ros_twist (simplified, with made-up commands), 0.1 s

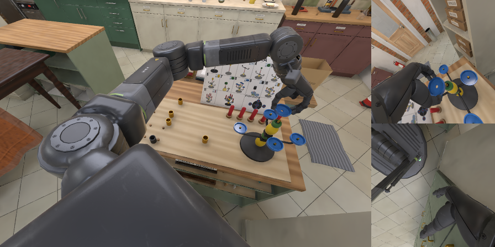R 39 -296 734, -86 -17 -48, 50 -9 -86, 96, tips 15 -12 123, 24 105 124, 6 106 125, -10 40 66, -21 39 60. L 530 32 1095, -1 0 -100, -50 87 0, 49, tips 15 -15 124, 24 -79 126, 6 -78 125, -10 -43 56, -22 -42 51. Base. Head 44 53. Camera 45 50 1454, 43 42 -80, 69 -72 0

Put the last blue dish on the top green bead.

right_twist: {linear: {x: 0.000, y: 0.000, z: 0.000}, angular: {x: 0.00, y: 0.00, z: 0.00}}
right_gripper: {position: 0.096}
right_thumb: {thumb_x: 0.000, thumb_y: 0.000, thumb_z: 0.000}
right_index: {index_x: 0.000, index_y: 0.000, index_z: 0.000}
right_middle: {middle_x: 0.000, middle_y: 0.000, middle_z: 0.000}
right_ring: {ring_x: 0.000, ring_y: 0.000, ring_z: 0.000}
right_little: {little_x: 0.000, little_y: 0.000, little_z: 0.000}
left_twist: {linear: {x: 0.004, y: -0.002, z: -0.013}, angular: {x: 0.00, y: 0.00, z: 0.00}}
left_gripper: {position: 0.033}
left_thumb: {thumb_x: 0.000, thumb_y: 0.000, thumb_z: 0.000}
left_index: {index_x: 0.000, index_y: 0.000, index_z: 0.000}
left_middle: {middle_x: 0.000, middle_y: 0.000, middle_z: 0.000}
left_ring: {ring_x: 0.000, ring_y: 0.000, ring_z: 0.000}
left_little: {little_x: 0.000, little_y: 0.000, little_z: 0.000}
cmd_vel: {linear: {x: 0.000, y: 0.000}, angular: {z: 0.00}}
head: {pan: 0.00, tilt: 0.00}
